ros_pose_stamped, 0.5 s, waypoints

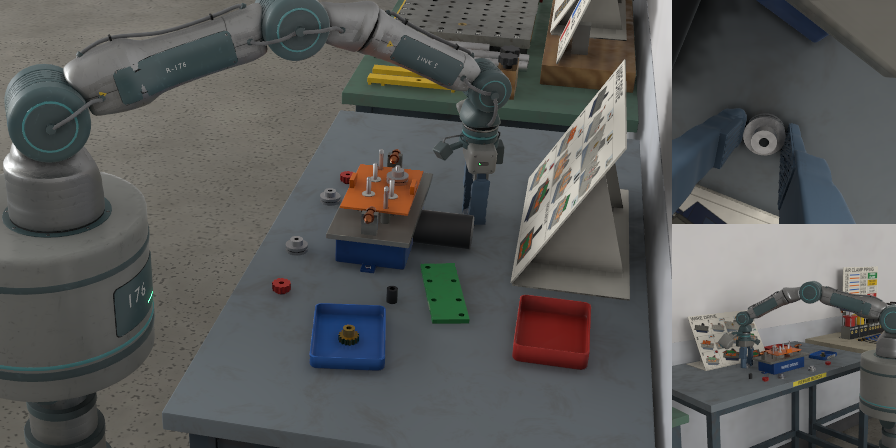R 654 411 13, -3 7 -100, -30 95 7, 38. Base. Camera 867 -1450 941, -22 86 -46, 97 25 2
pose: {position: {x: 0.6540, y: 0.4112, z: 0.0131}, orientation: {x: 0.152, y: -0.988, z: -0.035, w: 0.008}}
gripper: {position: 0.0382}
base: {forward: 0.0000, left: 0.0000, turn_left: 0.000}

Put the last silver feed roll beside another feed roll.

pose: {position: {x: 0.6529, y: 0.4133, z: 0.0247}, orientation: {x: 0.150, y: -0.988, z: -0.035, w: 0.009}}
gripper: {position: 0.0475}
base: {forward: 0.0000, left: -0.0002, turn_left: 0.000}
